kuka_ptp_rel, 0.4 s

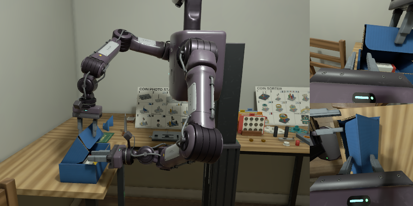R joints 105 -3 -120 80 -62 17 90, 493 51 970, 6 0 -100, 99 -11 6, 49. L joints 8 45 -81 104 71 -7 33, 450 158 915, 99 -11 -4, -11 -99 1, 30. Torso joints 800. Base. Camera 257 959 1304, -5 -97 -22, -100 5 1

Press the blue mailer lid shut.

R: PTP_REL {A1 0.89, A2 -1.15, A3 -1.64, A4 9.78, A5 1.90, A6 -14.21, A7 9.77}
R: GRIP(48.6)
L: PTP_REL {A1 9.08, A2 27.31, A3 -0.69, A4 11.79, A5 -26.36, A6 3.31, A7 9.61}
